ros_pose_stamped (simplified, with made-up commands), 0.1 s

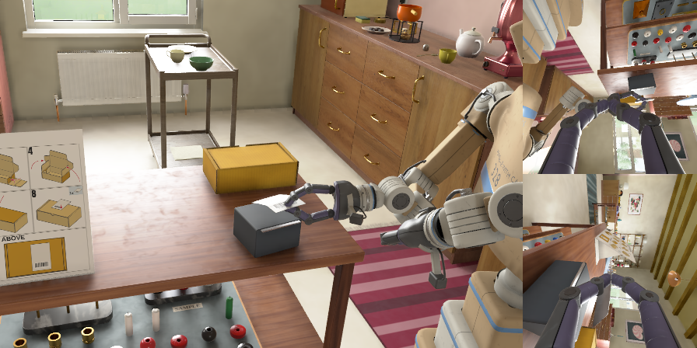R 575 -5 934, 98 16 -10, 10 2 100, 0, tips 0 -4 145, 0 6 145. L 397 195 992, 16 -75 -64, 98 20 0, 0, tips 0 6 145, 0 -8 146. Base. Camera 664 987 1497, -2 -90 -44, -100 -1 6
right_pose: {position: {x: 0.5747, y: -0.0049, z: 0.9341}, orientation: {x: 0.480, y: 0.565, z: 0.511, w: 0.436}}
right_gripper: {position: 0.0000}
right_thumb: {thumb_x: 0.0000, thumb_y: -0.0045, thumb_z: 0.1445}
right_index: {index_x: 0.0000, index_y: 0.0065, index_z: 0.1452}
left_pose: {position: {x: 0.3974, y: 0.1953, z: 0.9916}, orientation: {x: 0.572, y: 0.703, z: -0.267, w: 0.328}}
left_gripper: {position: 0.0000}
left_thumb: {thumb_x: 0.0000, thumb_y: 0.0056, thumb_z: 0.1454}
left_index: {index_x: 0.0000, index_y: -0.0079, index_z: 0.1462}
base: {forward: 0.0000, left: 0.0000, turn_left: 0.000}

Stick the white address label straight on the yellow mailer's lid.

right_pose: {position: {x: 0.5745, y: -0.0059, z: 0.9434}, orientation: {x: 0.480, y: 0.564, z: 0.510, w: 0.437}}
right_thumb: {thumb_x: 0.0000, thumb_y: 0.0132, thumb_z: 0.1344}
right_index: {index_x: 0.0000, index_y: -0.0202, index_z: 0.1292}
left_pose: {position: {x: 0.3973, y: 0.1955, z: 0.9915}, orientation: {x: 0.572, y: 0.703, z: -0.267, w: 0.329}}
left_thumb: {thumb_x: 0.0000, thumb_y: 0.0032, thumb_z: 0.1439}
left_index: {index_x: 0.0000, index_y: -0.0043, index_z: 0.1447}
base: {forward: 0.0000, left: 0.0001, turn_left: 0.000}
